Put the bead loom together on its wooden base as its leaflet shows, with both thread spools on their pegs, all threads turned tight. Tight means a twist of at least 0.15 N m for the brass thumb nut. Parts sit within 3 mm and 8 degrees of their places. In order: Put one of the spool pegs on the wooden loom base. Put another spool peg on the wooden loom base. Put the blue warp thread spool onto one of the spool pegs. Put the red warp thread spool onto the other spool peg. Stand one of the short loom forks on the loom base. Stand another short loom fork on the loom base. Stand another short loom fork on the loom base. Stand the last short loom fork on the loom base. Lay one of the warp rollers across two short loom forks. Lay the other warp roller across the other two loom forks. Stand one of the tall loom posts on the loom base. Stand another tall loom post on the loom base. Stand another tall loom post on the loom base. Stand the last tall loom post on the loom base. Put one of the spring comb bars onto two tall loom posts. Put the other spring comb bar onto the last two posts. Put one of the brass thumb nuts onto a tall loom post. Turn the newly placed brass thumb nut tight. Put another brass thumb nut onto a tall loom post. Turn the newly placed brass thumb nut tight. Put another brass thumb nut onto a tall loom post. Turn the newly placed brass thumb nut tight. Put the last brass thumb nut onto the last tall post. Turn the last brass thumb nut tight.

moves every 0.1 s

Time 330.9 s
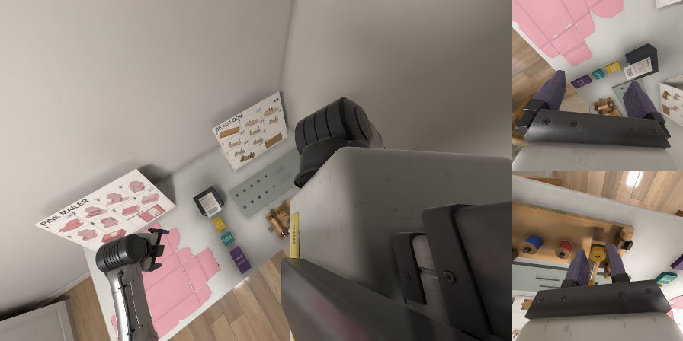C569 R547719260500600500446500416032e604632301 L417668239500600500507500600094e452626166 E414569

R499469492e508491498
R497462484e509491492
R494463475
R493468469
R494477471
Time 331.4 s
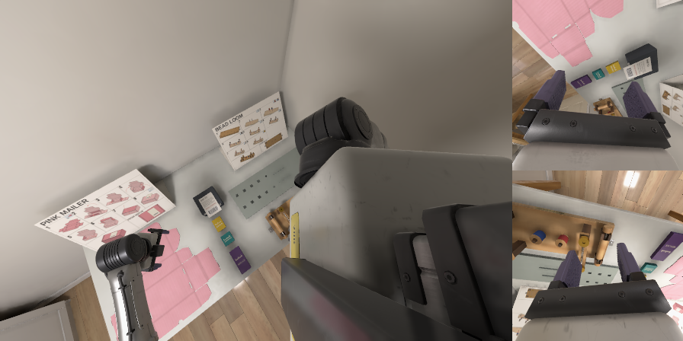C569 R545702249500600500445500416060e608629295 L417668239500600500507500600094e452626166 E414569

R495485479
R497493490
R499497496
hold
hold
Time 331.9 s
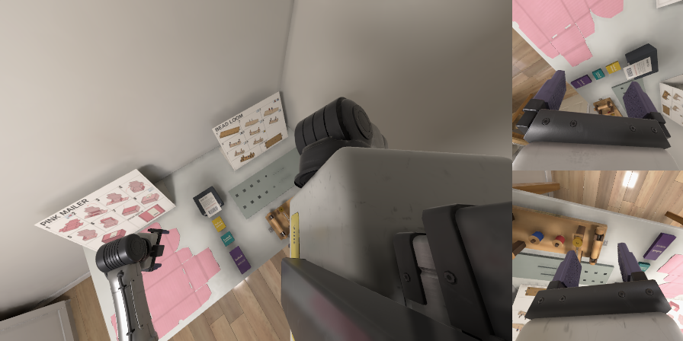C569 R544699245500600500446500416060e608628289 L417668239500600500507500600094e452626166 E414569

hold
hold
hold
hold
hold
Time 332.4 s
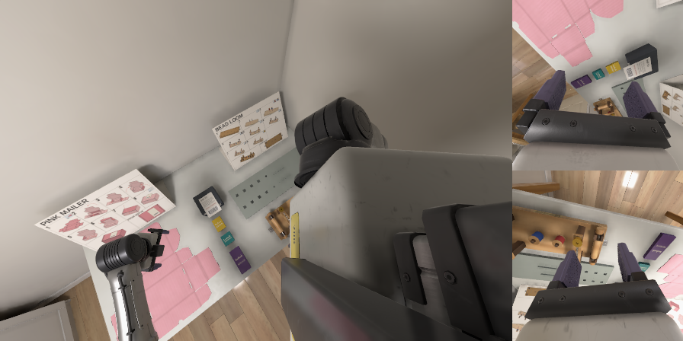C569 R544699245500600500446500416060e608628289 L417668239500600500507500600094e452626166 E414569

done
